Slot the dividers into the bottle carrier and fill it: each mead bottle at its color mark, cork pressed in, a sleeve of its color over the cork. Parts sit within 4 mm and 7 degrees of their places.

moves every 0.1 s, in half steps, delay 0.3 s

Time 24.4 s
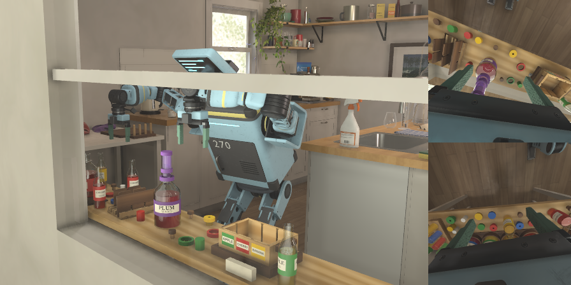C510 R384597799500600501580500440110e430540860 L481577660500600500580500440110e555536643

hold
R500494500e503486499 L500494500e497508497
R500480500e506462496 L499478502e491514494
R500464500499500502500e508442497 L501462503e489508496
R500452500e507436498 L502450501497500501500e489494500
R500444500e505436498 L500444500e490484503
R500450500498500499500e503446499 L500450500e491480505
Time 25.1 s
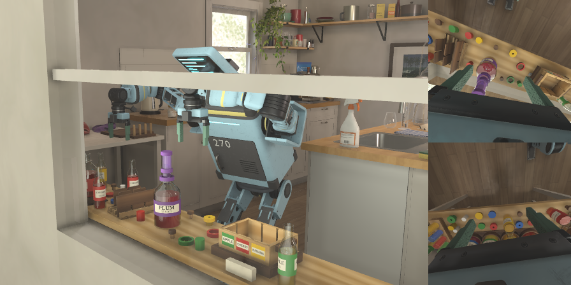C510 R384593799500600500580501440110e431533859 L481572661500600500580500440110e553538642

R500456500e502452501 L500456500e495476507
R500462500e497456501 L500462500e497476507
R500462500e496454500 L500464500e497476507
R500470500e494456500 L500472500e499478508
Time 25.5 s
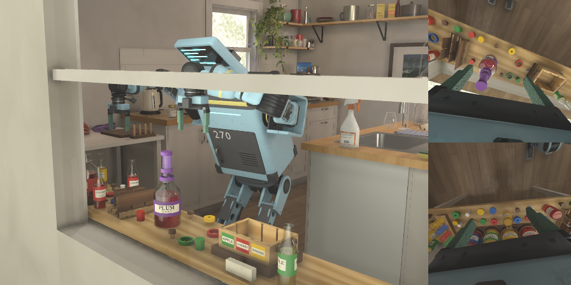C510 R384582799499600499580500440110e432521859 L482561660499600499580500440110e552533643

R500486500503500499500e490464498 L498488499503500499500e499490508
Re491482496 L498504499e496504500
hold
L500502500
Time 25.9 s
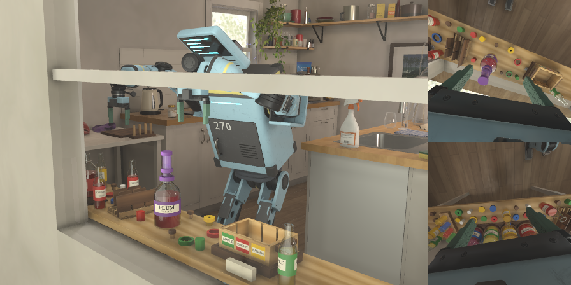C510 R384575799500600500580500440110e430512859 L482555660500600500580500440110e551529645

R500496500
hold
hold
hold
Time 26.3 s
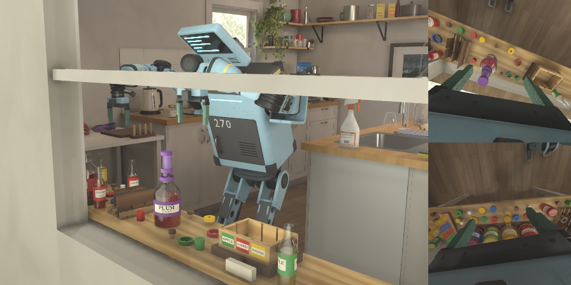C510 R384576799500600501580500440110e430511859 L481556660500600500580500440110e551530645

R501504498499502497500e497512503
R500510496497504497500e491524505
R498514493495504496500e490530505
R498518488493506495500e487536506
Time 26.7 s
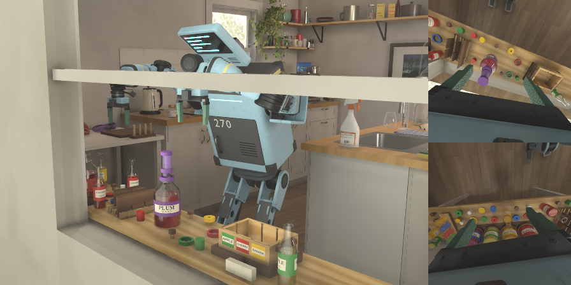C510 R384576799500600501580500440110e430511859 L481556660500600500580500440110e551530645

R500522485494506493500e482544502
R498522478494504493500e477550498
R501524470492504493500e475552492
R499522463492504493500e474552490
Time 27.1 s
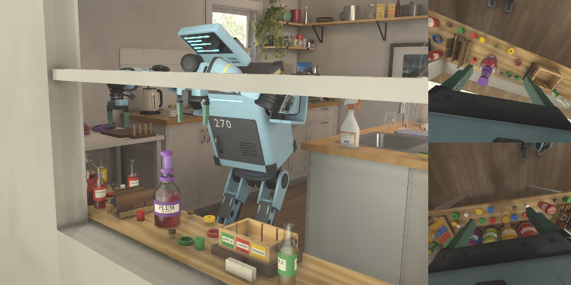C510 R383580796504600496577494436110e427520860 L481555660500600500580500440110e551530645

R500520457495502491500e467554481
R500518451e462550470
R498512445500498496500e462544466
R499508442e460538459
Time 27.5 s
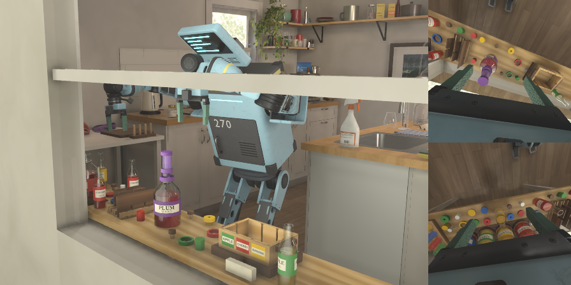C510 R383585790509599491575487435110e423528859 L481555660500600500580500440110e551530645

R499500437501498498500e462528455
R498494439502496501500e463522451
R497486441503496503500e466516450
R498484444504496506500e468510449
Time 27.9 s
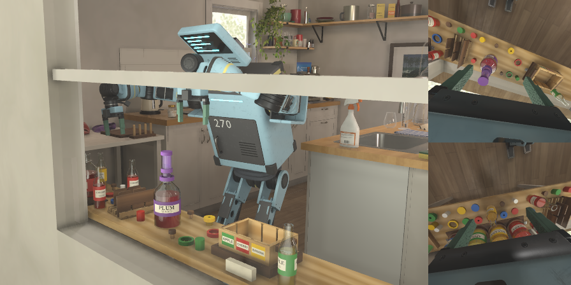C510 R383587778512599491575485436110e414538851 L481555660500600500580500440110e551530645

R497478447506496507500e470502450
R497476454505496509500e475488454 Le498500499
R496474460505498509500e480484458
R497470464505498510500e482482459
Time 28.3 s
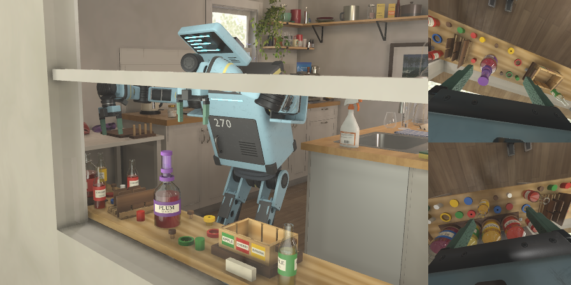C510 R382583764509599495578490438110e405542837 L481555660500600500580500440110e551529645

R497472469505498510500e486480469
R497482480504498506500
R497484486502500505500
R497490490
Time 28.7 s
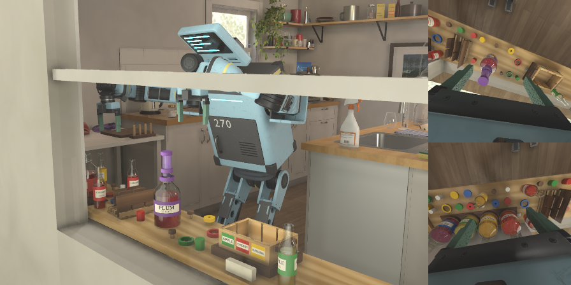C510 R381578757503600498579496439110e402539831 L481555660500600500580500440110e551529645

hold
hold
hold
R500500500500500500460 L480522512497502501460e494492504
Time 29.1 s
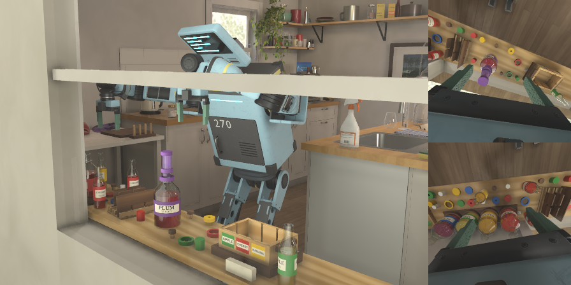C510 R381576754500600500579500439110e401537827 L481555660500600500580500440110e551530645

R500500500500500500460 L459544523497504503460e483480511
R500502500500500500460 L443560531494506504460e468490515
R499502502500500500460 L435568535493508506460e454510519
R500500500500500500460 L432572538493510506460e447528520
R500500500500500500462 L433572538493508508463
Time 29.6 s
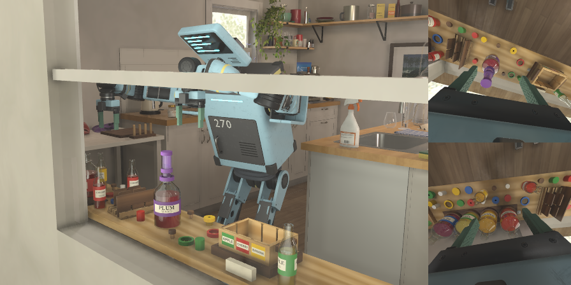C510 R381576754500600500579500439087e401537827 L477560663499600499579500438086e549528646

L433572540493508508500
L432568538493508508500
L431572539493508508500
L432572538493508508500
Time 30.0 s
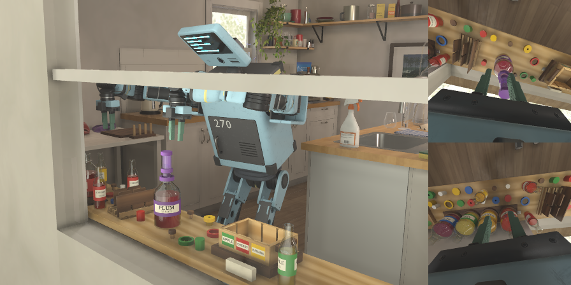C510 R381576755500600500579500439022e401537827 L461577672494600493575500433021e535534652

L432570538493510508500
L433570538493510508500
L433572538493508508500
L434574536493508508500e452550556
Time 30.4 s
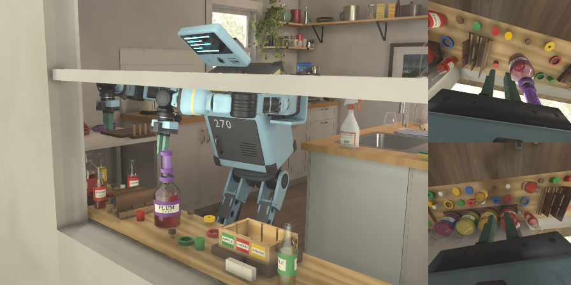C510 R381576755500600500579500439020e401537827 L448591679489599489571500430020e526539658

L443574531495506507500
L456574526496506505500
L470560516496504505500
L481546510
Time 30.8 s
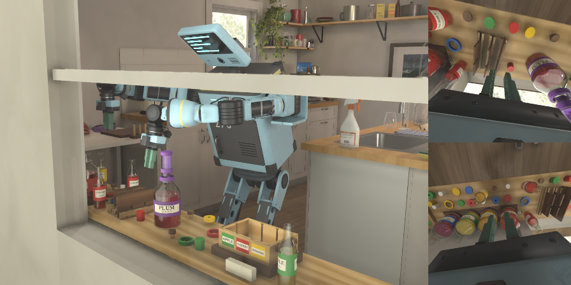C510 R381576755500600500579500439020e401537827 L434606687484597485566500425020e515548669

L492524503
L497508503
L500500500
hold
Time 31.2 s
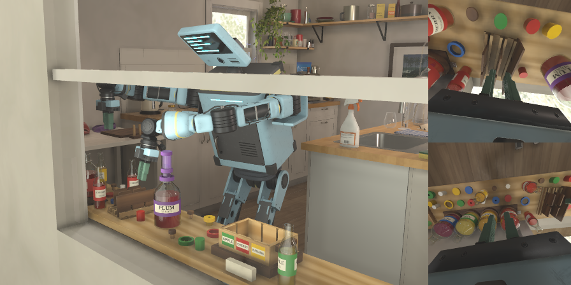C510 R381576755500600500579500439020e401537827 L426619691480597483564500423020e510556678

hold
hold
L497522497
L494542493
L493546495
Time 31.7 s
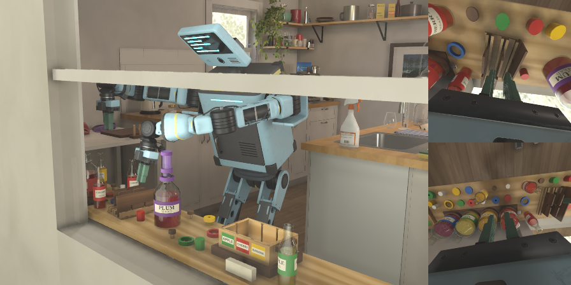C510 R381576755500600500579500439020e401537827 L426620691480597483564500423020e510556678

L496536499
L500530500
L502526501
L500516500
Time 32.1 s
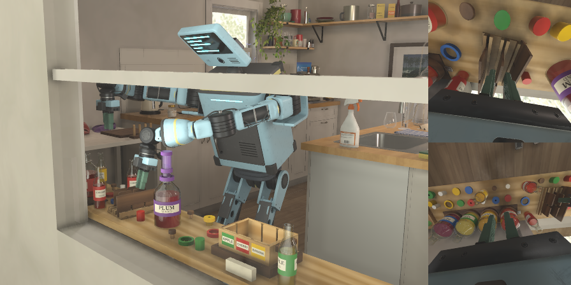C510 R381576755500600500579500439020e401537827 L425629690480597483564500423020e509561681

L500506500
hold
hold
hold
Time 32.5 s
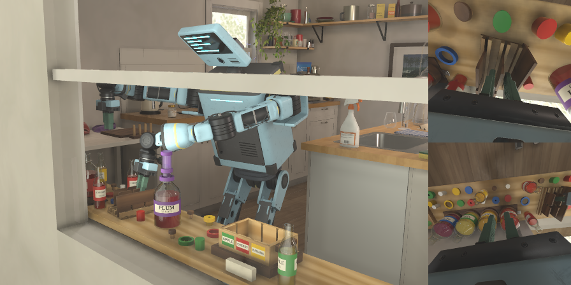C510 R381576755500600500579500439020e401537827 L425633690480597483564500423020e509563682

R500500500500500500506 L500500500500500500480
hold
hold
hold
hold
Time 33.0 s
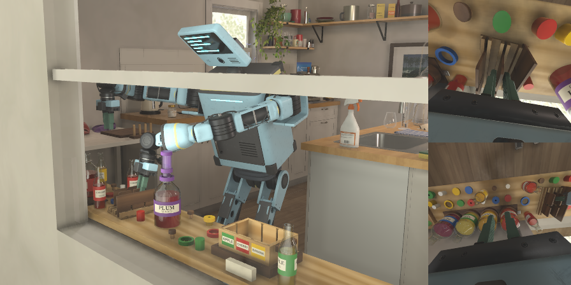C510 R381576755500600500579500439026e401537827 L425633690480597483564500423009e509563682

hold
R491514507 L501480498
R476540518 L505448498
R463564528 L514418497
R454576536 L525402497
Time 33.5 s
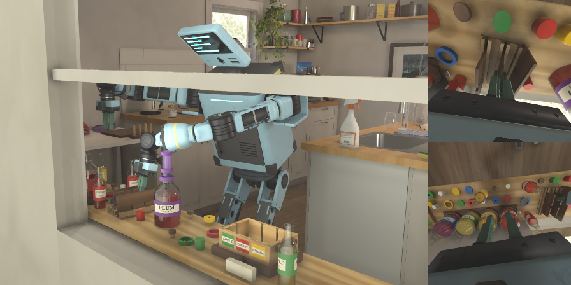C510 R381576755500600500579500439026e401537827 L425632691480597483564500423004e509563682

R457570533 L545404494500498500500
R466556525 L568416492500496500500
R481534516 L590442490501494498500
L606468488503494499500
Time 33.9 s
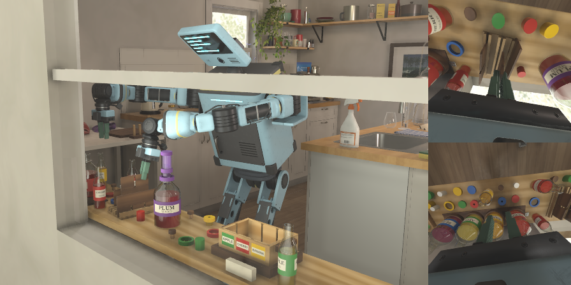C510 R373590761500600500579500439026e402540831 L429614690480596483564500423004e511554675

R497502501 L613488486503494499500
L615496487501494498500
L617500488501494498500
L617500488501494498500
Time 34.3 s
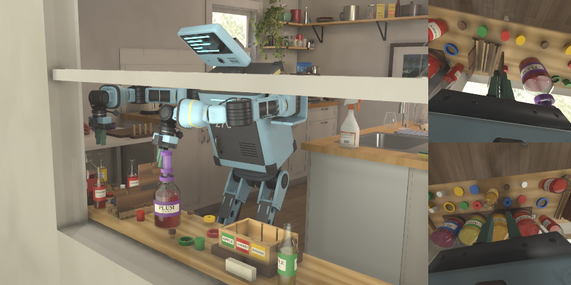C510 R369596764500600500579500439026e403542833 L449604688480596483567501426004e524546660

L613500486
L608500488501496498500
L592500489501494498500
L571502494
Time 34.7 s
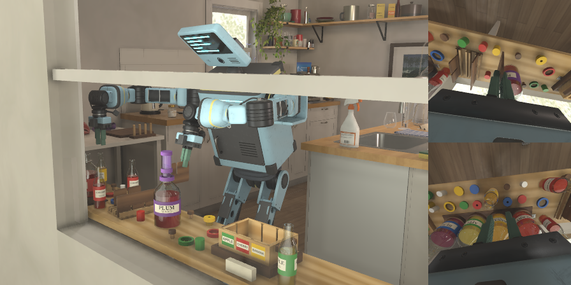C510 R369596764500600500579500439026e403542833 L473603685481596482570501428004e542545648

R500500500 L545502496
hold
L504500500
L500500500
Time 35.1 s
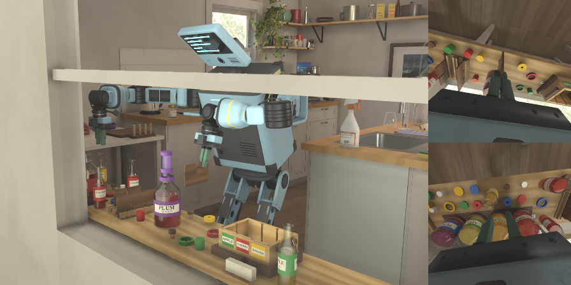C510 R369596764500600500579500439026e403542833 L491603683482597482572500430004e557545642

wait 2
B500501500
B501503499
B503506499
B504510498
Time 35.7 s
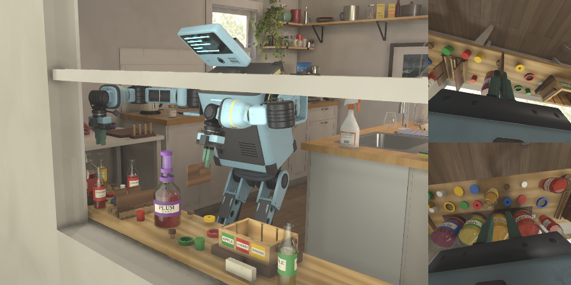C510 R369596764500600500579500439026e403542832 L492603683482597482572500430004e559545641

B505513498
B507516497
B508519496
B509522496
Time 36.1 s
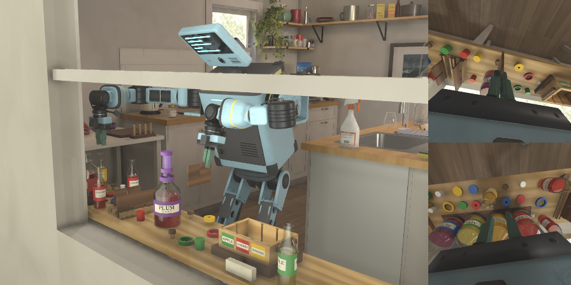C510 R370596762500600500579500439026e404542831 L493603681482597482572500430004e560545639

B510525496
B512528495
B513530494
B514532494
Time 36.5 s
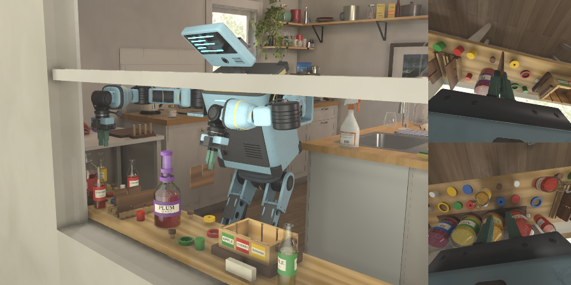C510 R375596755500600500578500438026e411542822 L497603672482597482571500429004e564545629

B514533494
B515535493
B515536493
B516538493
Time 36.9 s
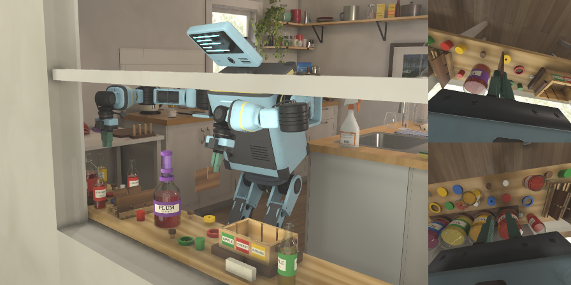C510 R381596747500600500578500437026e417542815 L502603662482597482570500428004e568545619

B516539493
B516539492
B517540492
B517539493
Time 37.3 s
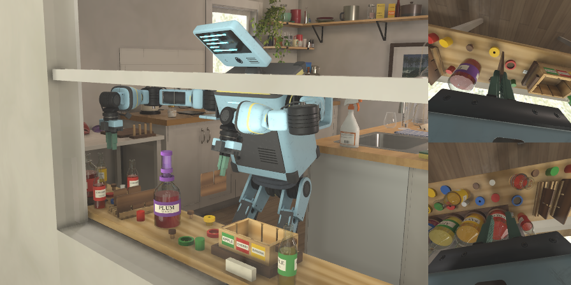C510 R389596735500600500576500435026e426542802 L508603648481597483568500427004e573545604

B517539493
B516539493
B516538493
B515537493
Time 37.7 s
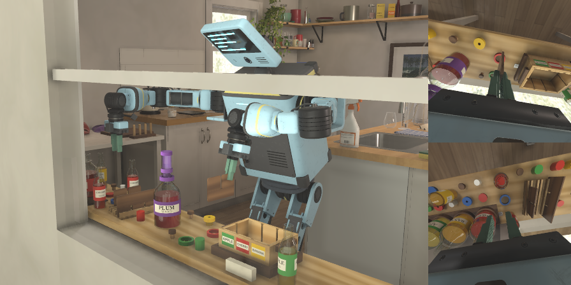C510 R398596721500600500575500433026e438542785 L515603631481597483566500425004e579545583

B515535493
B514534493
B513532494
B512530495
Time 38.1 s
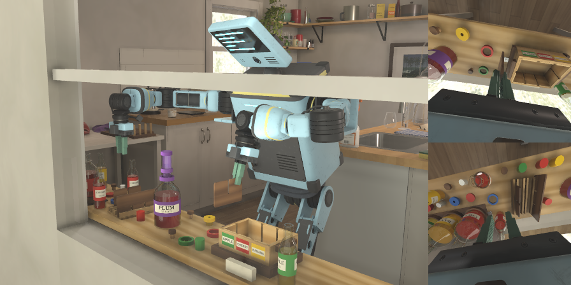C510 R405596710500600500573500432026e445542776 L520603618480597483565500424004e583545570

B511527495
B510524495
B509521496
B508519497
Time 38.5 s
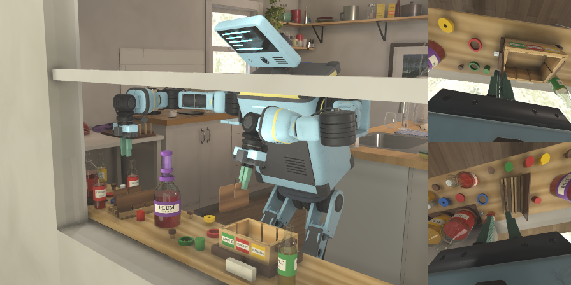C510 R412596699500600500572500431026e453542764 L525603605480597484563500423004e587545557

B507516497
B506513497
B504509498
B502506499
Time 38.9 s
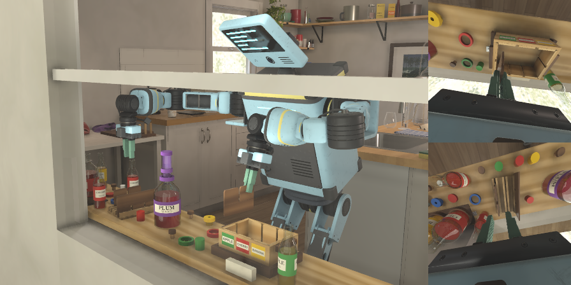C510 R416596692500600500571500430026e458542756 L528603596480597484563500422004e589545547

hold
hold
hold
hold
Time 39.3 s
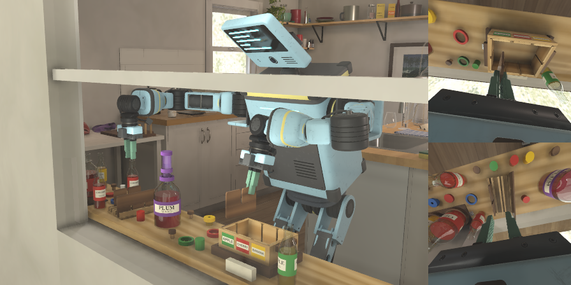C510 R417596689500600500571500429026e460542753 L529603592480597484562500422004e590545543

hold
hold
R497522507500504500500 L523504496500490500500
R493546517500506500500 L543512493500480500500
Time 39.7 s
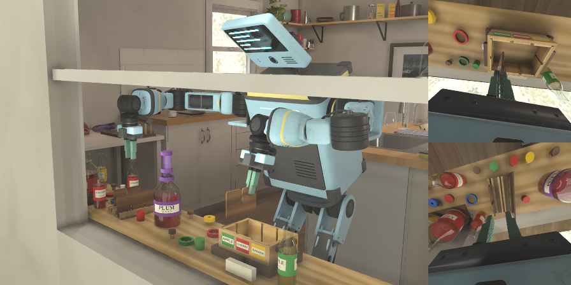C510 R418596689500600500571500429026e460542753 L529603592480597484562500422004e590545543

R492566525500508500500 L541528495500482500500
R490574526500510500500 L523538496500490500500
R489574522500510500500 L509528499
R492566514
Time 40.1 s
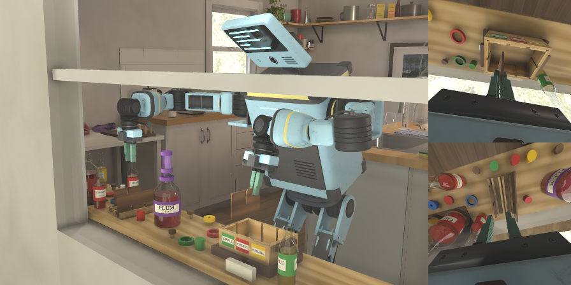C510 R417601690500600500569500428026e461543753 L534604592481597483567500426004e593546542

R497550507499502502500
R500536506
R499520502500502500500
hold
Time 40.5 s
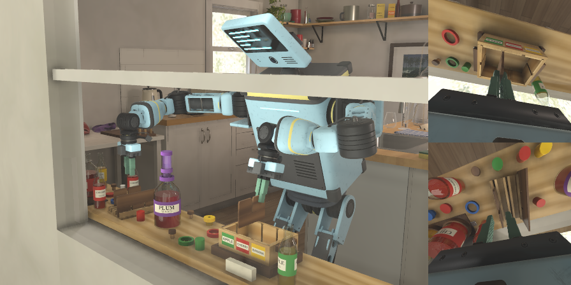C510 R415617695500600500565500424026e461546754 L537609591482597482571500429004e595550541

R500500500
hold
hold
hold
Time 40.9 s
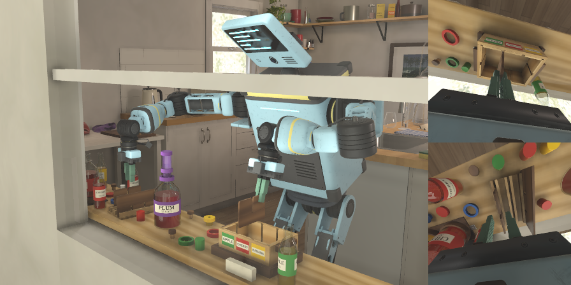C510 R415621695500600500564500423026e461546754 L537609591482597482571500429004e595550541

hold
R500524500 L499506497
R499546502 L497512497
R499548502 L498514495
R500536500 L497514497500498500500
